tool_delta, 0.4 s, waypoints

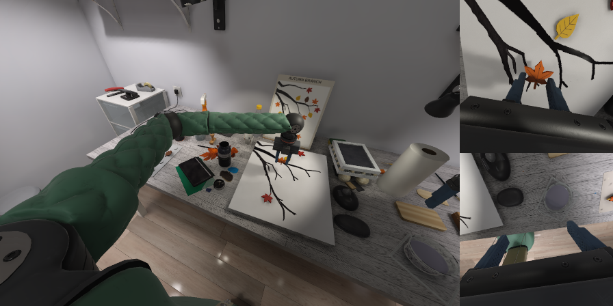R 557 358 198, 0 100 0, 93 0 -36, 110. L 253 550 571, 0 100 -1, 95 0 -32, 39. Base. Head 21 41. Camera 1398, 0 66 75, 100 1 0

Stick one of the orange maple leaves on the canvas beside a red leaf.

R500500500 L551614517500501505490 B500500500
